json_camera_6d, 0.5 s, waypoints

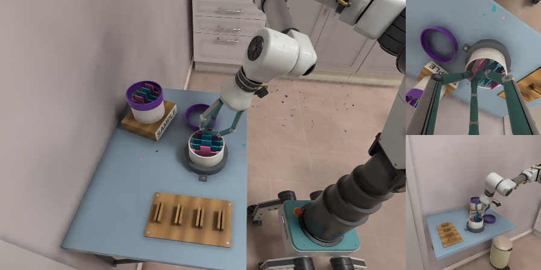R 16 -15 677, -40 51 76, -13 79 -60, 0, tips 0 -6 200, 4 5 199, -4 5 199. Base. Camera 623, 1 -62 -79
{"arm": {"position": [0.016, -0.015, 0.677], "rotation": [0.907, 0.341, 0.248, -0.134, 0.791, -0.596], "gripper": 0.000, "thumb": [0.000, -0.006, 0.200], "index": [0.004, 0.005, 0.199], "middle": [-0.004, 0.005, 0.199]}, "base": [0.000, 0.000, 0.000]}

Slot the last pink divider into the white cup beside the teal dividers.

{"arm": {"position": [0.016, -0.009, 0.684], "rotation": [0.906, 0.341, 0.250, -0.133, 0.790, -0.598], "gripper": 0.005, "thumb": [0.000, 0.007, 0.194], "index": [-0.008, -0.005, 0.193], "middle": [0.008, -0.005, 0.193]}, "base": [0.000, 0.000, 0.000]}
